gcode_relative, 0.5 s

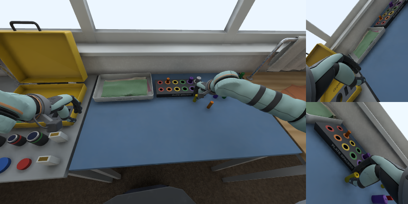R 560 -305 42, 0 0 -100, 100 0 0, 12, tips 13 26 105, 18 50 106, 3 50 105. L 441 206 148, 0 0 -100, -98 17 0, 20, tips 13 -23 105, 18 -55 105, 3 -56 105. Base. Head -8 38. Camera 209 -12 491, 60 -11 -79, -14 -99 4

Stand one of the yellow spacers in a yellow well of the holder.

T1 G91 G1 X7.6 Y4.9 Z40.5 A0.0 B0.0 C0.0 S0.0
T2 G91 G1 X-0.3 Y0.0 Z0.2 A0.0 B0.0 C0.0 S20.4
